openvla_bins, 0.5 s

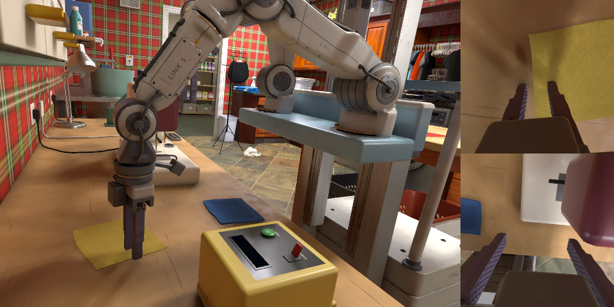R -132 -174 927, -8 97 24, -42 -26 87, 80. L -183 177 557, -10 96 27, -64 -27 72, 26. Camera 344, 8 -97 -24

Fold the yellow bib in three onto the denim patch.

128 128 128 128 128 128 255 127 132 129 128 127 128 83
